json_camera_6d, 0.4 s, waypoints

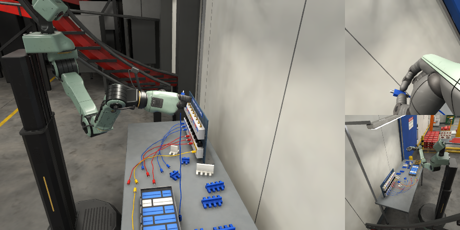R 42 -66 907, 58 -7 81, 80 27 -54, 1, tips 23 40 129, 26 67 131, 8 54 76, -14 52 68. Base. Camera 885, 1 -90 -43
{"arm": {"position": [0.042, -0.066, 0.907], "rotation": [0.177, -0.961, -0.212, 0.797, 0.266, -0.542], "gripper": 0.001, "thumb": [0.023, 0.040, 0.129], "index": [0.026, 0.067, 0.131], "middle": [0.008, 0.054, 0.076], "ring": [-0.014, 0.052, 0.068]}, "base": [0.000, 0.000, 0.000]}

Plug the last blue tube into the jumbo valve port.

{"arm": {"position": [0.042, -0.116, 0.884], "rotation": [0.139, -0.955, -0.260, 0.797, 0.264, -0.543], "gripper": 0.000, "thumb": [0.024, 0.052, 0.124], "index": [0.027, 0.057, 0.125], "middle": [0.008, 0.054, 0.077], "ring": [-0.014, 0.052, 0.068]}, "base": [0.000, 0.000, 0.000]}
